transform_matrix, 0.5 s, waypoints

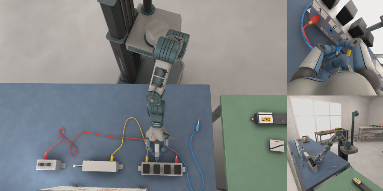R 283 -639 39, 27 -74 -62, -94 -34 0, 0, tips 0 -8 157, 31 0 159, 0 9 157, 24 0 99. Base. Camera 306 -721 1292, -15 27 -95, 94 35 -5
matrix: 0.211 -0.941 0.265 0.283 -0.583 -0.339 -0.739 -0.639 0.785 0.001 -0.620 0.039; gripper: 0.000; thumb: 0.000 -0.008 0.157; index: 0.031 0.000 0.159; middle: 0.000 0.009 0.157; ring: 0.024 0.000 0.099
base: 0.000 0.000 0.000

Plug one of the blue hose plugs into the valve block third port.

matrix: 0.209 -0.943 0.259 0.283 -0.588 -0.333 -0.738 -0.640 0.782 0.002 -0.624 0.037; thumb: 0.000 -0.003 0.154; index: 0.009 0.000 0.150; middle: 0.000 -0.008 0.144
